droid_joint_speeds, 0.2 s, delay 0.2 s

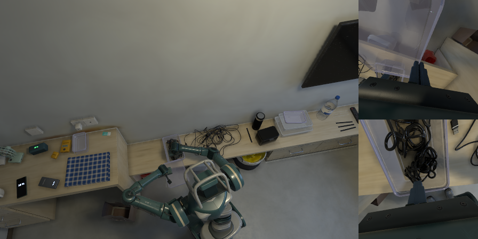R joints 54 7 -57 77 46 -100 71, 502 -11 88, 5 4 -100, -30 -95 -5, 0. L joints 114 43 -120 128 -92 66 68, 375 146 192, 14 -4 -99, 24 97 0, 1. Torso joints 117. Base. Camera -224 236 1998, 46 -21 -86, -51 -86 -7

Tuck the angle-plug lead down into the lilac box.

[-0.03, -0.01, -0.02, -0.06, -0.02, 0.06, -0.03, 1.00, 0.00, 0.00, 0.00, 0.00, 0.00, 0.00, 0.00, 1.00, 0.000, 0.000, 0.000, 0.00]
